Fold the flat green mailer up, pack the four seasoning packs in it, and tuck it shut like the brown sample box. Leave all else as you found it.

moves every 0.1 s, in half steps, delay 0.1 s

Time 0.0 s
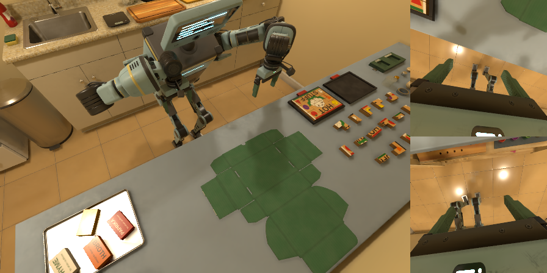C555 R465654402500600500419500441110e395619377 L564649421500600500419500442110e583614493

hold
R500496500e506508495 L500496500
R499486502e514516488 L499484502e506512492
R499474502e518514486 L499472502e507514487
R500462500e521504488 L500464500e502502487
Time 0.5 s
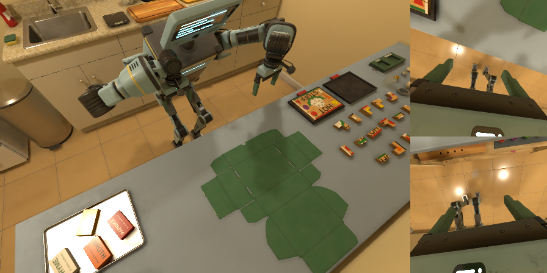C555 R465652402501600500419500441110e396621376 L563646421500600499419500442110e583615492

R500452500e523496492 L500452500e498488486
R500444500e525490493 L498442499e493482485
R500448500e521484495 L500448500e494478488
R500454500e516478499 L500454500e493474493
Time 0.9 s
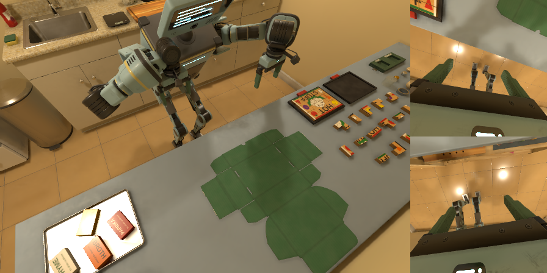C555 R465640402501600500419500441110e401620374 L563634421500600499419500442110e583613489

R500458500e509472501 L500458500498500499500e494472495
R500466500498500499500e503472502 L500466500e495474496
R500466500e500468503 L500466500e496470499
R500458500e499460504 L500458500e493460500
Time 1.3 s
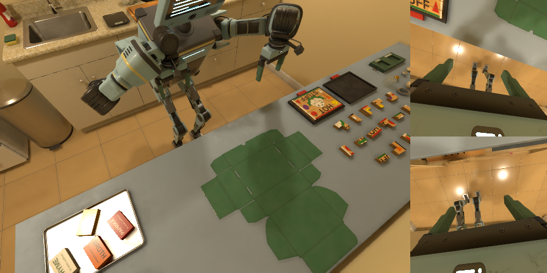C555 R465632402501600499419500441110e403615374 L563626421501600499419500441110e582607488

R500462500e499460504 L500460500e494460501
R500460500e498458506 L500460500e493458500
R500460500e498458506 L500462500e493460500
R500466500e499464504 L500466500e494464501
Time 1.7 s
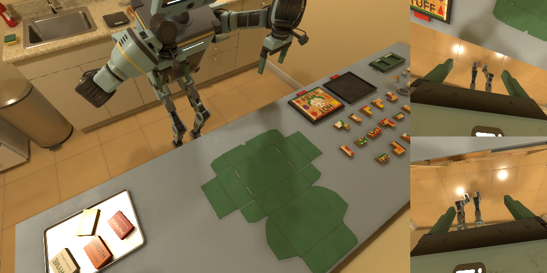C555 R465622402501600499419500441110e402606375 L563616421501600499419500441110e580598488

R500468500e498464503 L500468500e494464501
R500472500502500501500e494462505 L501472498502500501500e495462504
R501484498e495476504 L501486498
R501498498 L501500498
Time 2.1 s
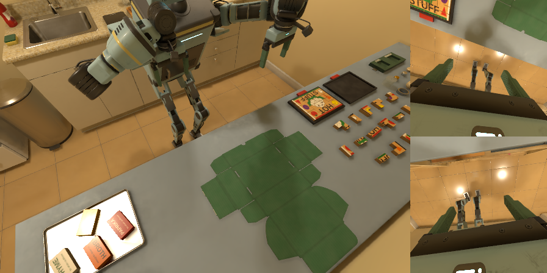C555 R465616402501600500419500441110e402597377 L564610421500600499419500441110e579590489

hold
hold
hold
hold
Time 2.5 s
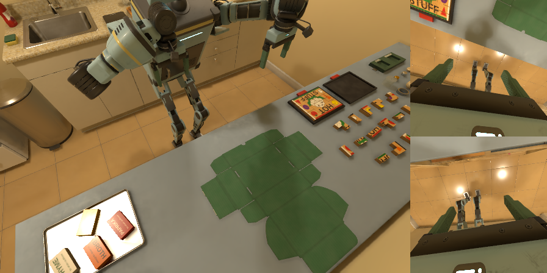C555 R465616402501600500419500441110e401597377 L564611421500600500419500441110e579590489

R511500505511512495492e490488503 L494526523e518500530
R526500512521524491484e480478508 L488554548500500500482e534494562
R538498515531538485500e471476509 L486568564e537494576
R544494514540548482491e474496506 L484572570500500500461e536510573
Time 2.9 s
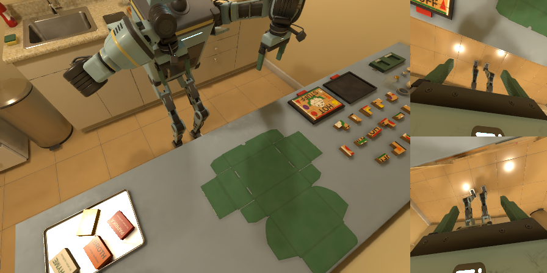C555 R469616404506599510413510452094e399595377 L562618427500600499419500441101e583589495

R543488506547554482500e477516501 L481576570e533528563
R541484498548554485492e478522499 L482576566502498501468e528534557
R540476489548554488500 L485570561
R538470485550554489492 L489558553502500501475
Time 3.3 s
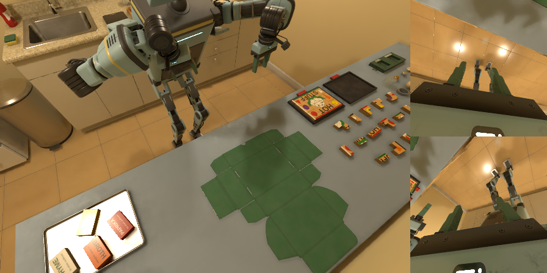C555 R478613405527589537405530497078e394596378 L558636442501600500419500441048e590594510

R535466479551552490500 L493530530
R535464471551552490492
R539460464553550491500 L498500499
R543454462555550493492e483510503
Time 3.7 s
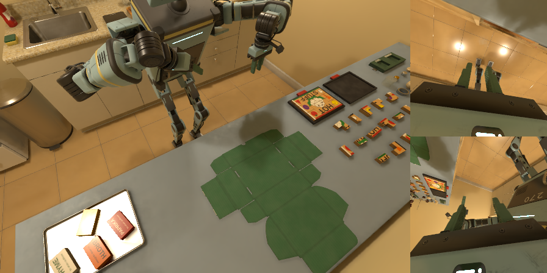C555 R487605400551568553416527546062e390601378 L557641448500600500419500441030e592598516

R545452461555548493500
R546448460555546493492
R548446458557544492500
R549444456559542493492
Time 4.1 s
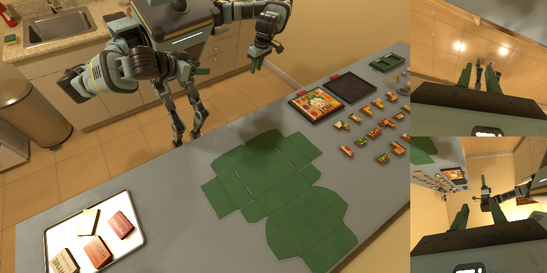C555 R497594391574541554440503580046e388603378 L557641448500600500419500441030e592598516

R552442456560540492500
R553440457561540490492
R549440459563536488500
R545440461564534487500e511492498
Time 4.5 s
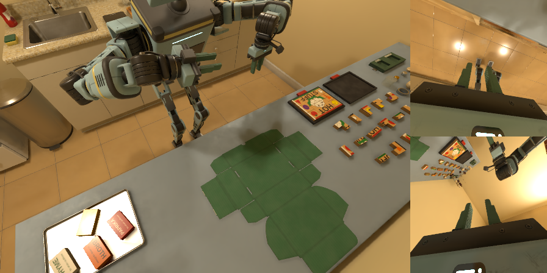C555 R508581381590513542465465587030e390605378 L557641448500600500419500441030e592598515

R541440460567530486500e511490498
R535438459568528485500
R525448449568526485500
R513446445566526484500
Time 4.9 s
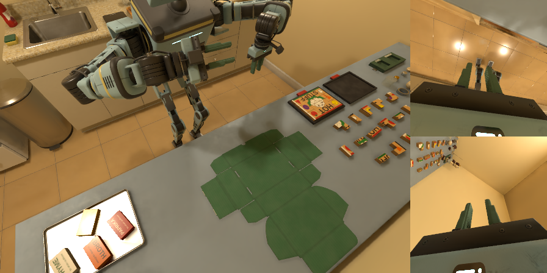C555 R516568372597487521476428565030e392603377 L557641448500600500419500441030e592598515

R502460435568524485500
R496468430569522483500
R489480426569522483500
R487490426568522485500
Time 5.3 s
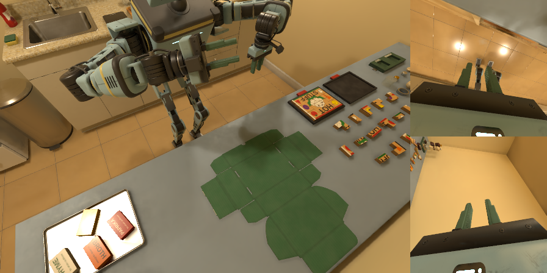C555 R517560358596472493474407525030e393600377 L557641448500600500419500441030e592598515

R484500427569522486500
R482512430569522486500
R481524434569522486500
R480534439569522486500
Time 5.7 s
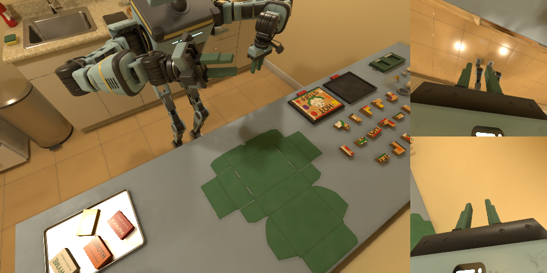C555 R513561342589474463465409479030e391596379 L557641448500600500419500441030e592598515

R479544448568522488500
R480556456570522489500
R480564466570522492500
R479574475571522494500
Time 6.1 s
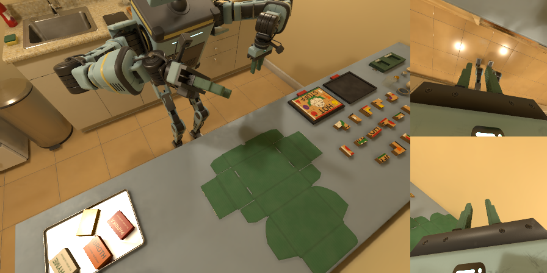C555 R509572331579493439451434443030e391594379 L557641448500600500419500441030e592598515

R479584488570524496500
R479590502570524499500
R479594519569522503500e507492500
R475598534569522508500e503488502
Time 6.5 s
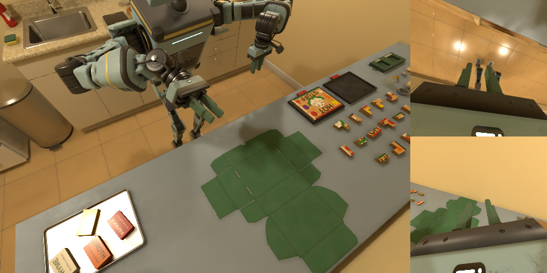C555 R504591329568527431438471427030e392593379 L557641448500600500419500441030e592598516

R471600553568524512500
R470602572569522518500
R466594589567520524500
R461588602565518530500e513492499
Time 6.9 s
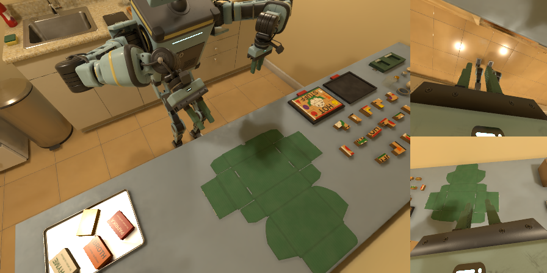C555 R497613342551566445427501432030e394592379 L557641448500600500419500441030e592598515

R454578615560514533500e510492500
R447564622555508537500e513494499
R440552624551504542500e513494499
R438538620544500544500e513492499
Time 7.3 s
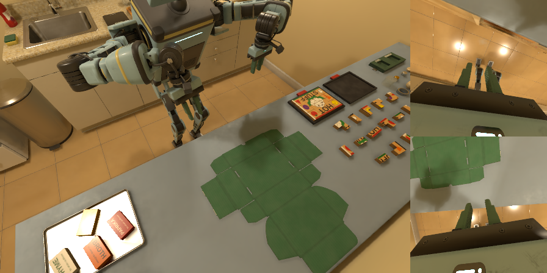C555 R486629367525594477419508442030e396591379 L557641448500600500419500441030e592598516

R443524599535496537500e514492501
R457510570523494526500
R476504537513496517500
hold
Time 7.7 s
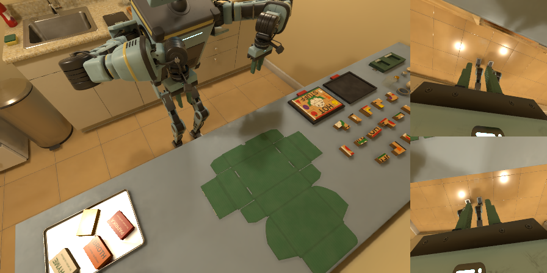C555 R475634387501600499419500441030e398590379 L557641448500600500419500441030e592598515

hold
hold
R500500500 E500501
E500512
E501526
